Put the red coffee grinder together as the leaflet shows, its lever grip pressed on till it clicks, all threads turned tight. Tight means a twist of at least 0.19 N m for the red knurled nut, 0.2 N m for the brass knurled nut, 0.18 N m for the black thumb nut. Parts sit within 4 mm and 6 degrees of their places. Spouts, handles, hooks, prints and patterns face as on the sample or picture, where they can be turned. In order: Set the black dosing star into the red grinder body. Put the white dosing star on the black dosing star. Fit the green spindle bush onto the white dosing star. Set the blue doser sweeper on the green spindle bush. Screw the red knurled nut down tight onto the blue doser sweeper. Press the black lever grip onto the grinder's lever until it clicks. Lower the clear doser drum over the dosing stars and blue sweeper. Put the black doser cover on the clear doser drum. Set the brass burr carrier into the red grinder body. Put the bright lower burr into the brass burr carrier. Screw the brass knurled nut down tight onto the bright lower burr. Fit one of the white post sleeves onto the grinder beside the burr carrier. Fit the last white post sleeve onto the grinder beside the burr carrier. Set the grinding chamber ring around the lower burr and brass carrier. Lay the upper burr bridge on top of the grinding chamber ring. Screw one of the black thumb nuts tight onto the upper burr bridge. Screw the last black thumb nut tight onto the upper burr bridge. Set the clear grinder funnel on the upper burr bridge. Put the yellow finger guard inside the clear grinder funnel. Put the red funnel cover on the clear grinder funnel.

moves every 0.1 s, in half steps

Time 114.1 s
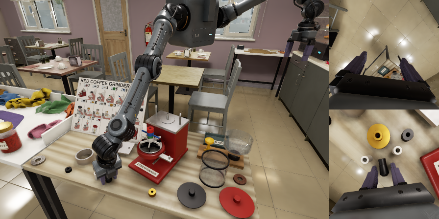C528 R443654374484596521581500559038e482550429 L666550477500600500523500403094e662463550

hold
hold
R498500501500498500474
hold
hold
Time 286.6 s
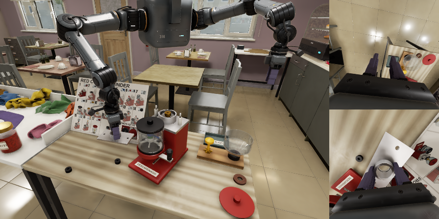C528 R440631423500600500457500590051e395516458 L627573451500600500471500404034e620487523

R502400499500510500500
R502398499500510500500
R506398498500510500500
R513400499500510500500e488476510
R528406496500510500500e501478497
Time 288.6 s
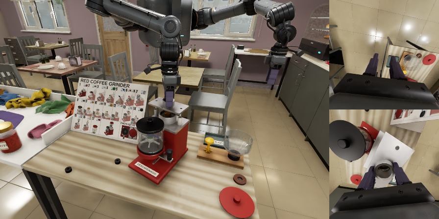C528 R504587418499600500490500600051e439491439 L627573451500600500471500404034e620487523

R499508498
hold
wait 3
R497500499
R497504499501500497500
R497506499
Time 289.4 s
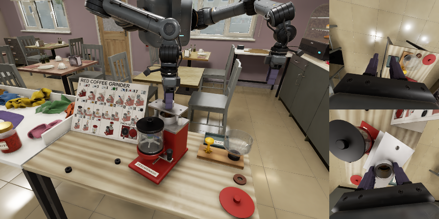C528 R503589418500600500490500599051e439492439 L627573451500600500471500404034e620487523

R499506498
R501506497
R502506499
R500506500
R499506498
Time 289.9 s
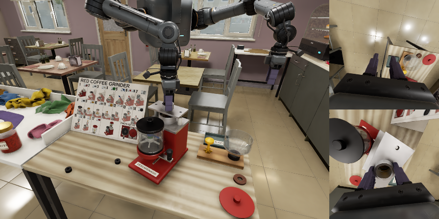C528 R503592418500600500490500599051e439494439 L627573451500600500471500404034e620487523

R499506498
R500506500
R500506500
R502506499
R502506499
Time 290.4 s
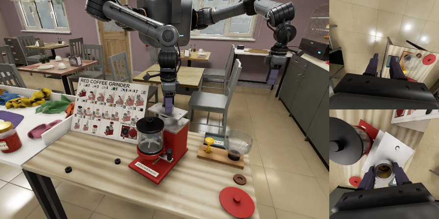C528 R503594418500600500490500599051e439495438 L627573451500600500471500404034e620487523

R500506500500498500500
R499508498500498500511
hold
R500500500
hold
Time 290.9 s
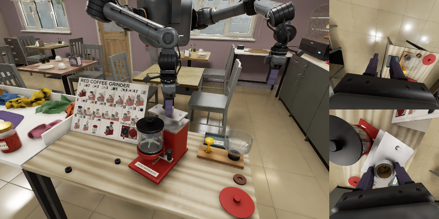C528 R503596418500600500489500599058e439496438 L627573451500600500471500404034e620487523

hold
hold
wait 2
R500488500
R497472499500498500478
R489452497500488500500
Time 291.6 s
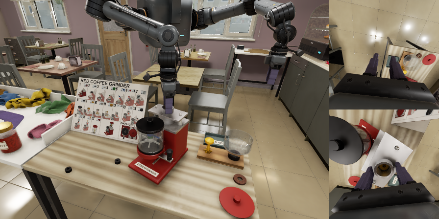C528 R503593418500600500488500599062e438494439 L627573451500600500471500404034e620487523

R474442493500472500500e474462512
R444468483500454500500e455472514
R416504475500442500500e437494516
R403522474500436500500e434506518
R405526473500436500500e435510520
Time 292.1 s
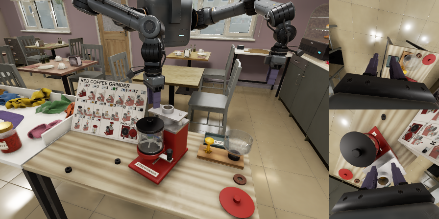C528 R486588413501600500446500584040e424490443 L627574451500600500471500404034e620487523

R406528472500436500500e439520520
R404530471498434501500e440526521
R402530472498434501500e439532524
R403528474500434500500e445530525
R405528473500434500500e448532526
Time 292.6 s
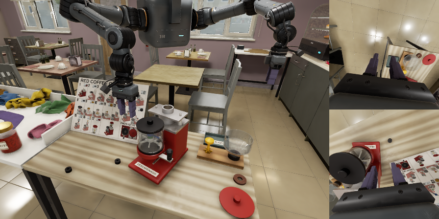C528 R459596406501600500407500537040e408497449 L627573451500600500471500404034e620487523

R405528473500436500500e457528525
R405528473498436501500e463522523
R406528472498434501500e466524521
R405528473500434500500e471520518
R405530473500434500500e478520514
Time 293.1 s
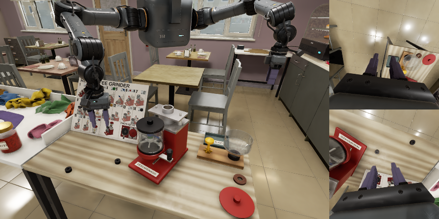C528 R432604398500600501403501476040e398504456 L627573451500600500471500404034e620487523

R405528473498434501500e483518511
R406530472498434501500e493518504
R409538472500434500500e505522497
R416548475500434500500e512528490
R428566479497436499500
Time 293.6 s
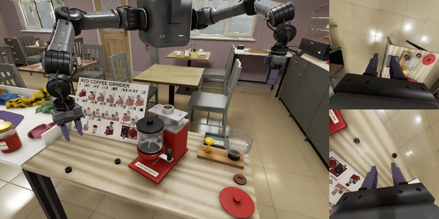C528 R406614391500600501436501423040e398510456 L627573451500600500471500404034e620487523

R442580482497436499500
R460590490500434500500
R479594492500436500500
R493586497498448501500
R500570500498464501500
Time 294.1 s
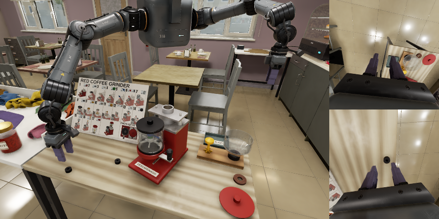C528 R396636388501600501484501401040e409524449 L627573451500600500471500404034e620487523

R500548500498480501500
R502528499
R502512499
R500504500
hold
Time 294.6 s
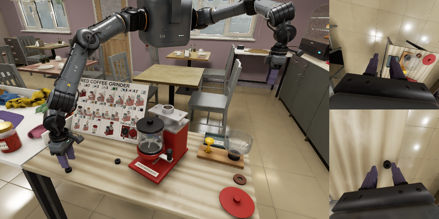C528 R396645388500600500497500400040e413530449 L627573451500600500471500404034e620487523

hold
hold
R496506493
R491514486
R494530487500502500500
R498542494
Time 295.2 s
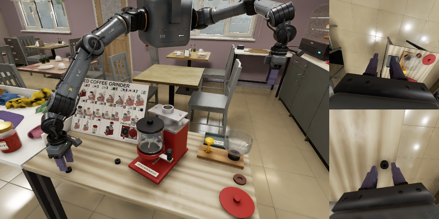C528 R395649386500600500496500400040e419537449 L627573451500600500471500404034e620487523

R500538500
R500524500
R499510498
hold
hold
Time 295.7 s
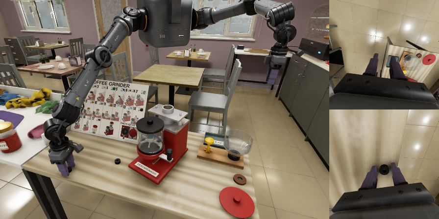C528 R395654386500600500496500400040e425547451 L627573451500600500471500404034e620487523

R500500500500500500479
hold
hold
hold
hold
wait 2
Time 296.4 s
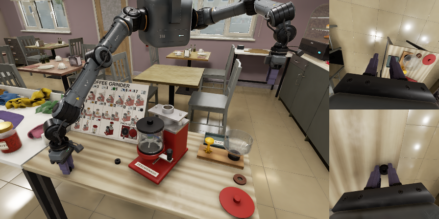C528 R395654386500600500496500400023e425547451 L627573451500600500471500404034e620487523

R499500498500500500495
hold
hold
R500498500e503504501 L500498500
R501490502e503494501 L500490500e500490500
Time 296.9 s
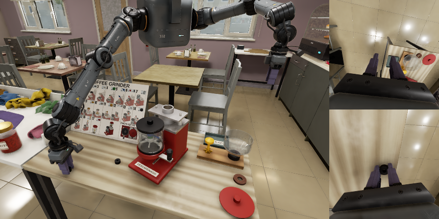C528 R395654386500600500496500400023e425548451 L627573451500600500471500404034e620487523

R501474502e500476500 L500474500e500474500
R500458500e496458498 L500460500e500460500
R499454498e492448495 L499454498e500458500
R500456500e494452499 L500458500e500460500
R500466500e506472506 L500468500e502464499
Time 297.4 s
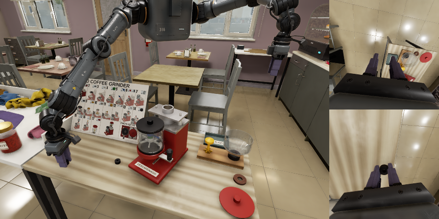C528 R395643386500600500496500400023e424536451 L627562451500600500471500404034e620477523

R501484502e506492506 L500484500e500480500
Re501500502
hold
hold
hold
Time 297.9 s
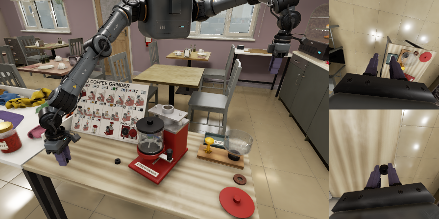C528 R395642386500600500496500400023e425535451 L627561451500600500471500404034e620474523

R508496505500498500500e483472492
R520488509500494500500
R538474516500486500500
R558462525502480499500
R572452532502478499500
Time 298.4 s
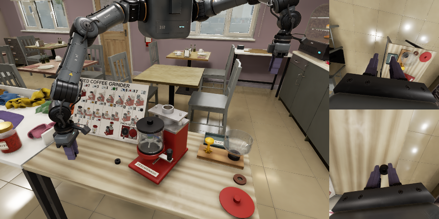C528 R405635390500600500508500400023e414519449 L627561451500600500471500404034e620474523

R580450537502476499500
R583450538502474499500
R583450538502474499500
R583450538502474499500
R581450539502474499500
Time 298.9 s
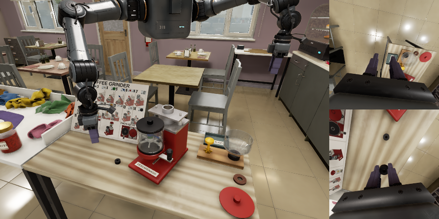C528 R428621400500600500532500405023e404504452 L627561451500600500471500404034e620474523

R581450539500474500500
R580450537500474500500
R582450536502474499500
R582450536502474499500
R582450536500476500500
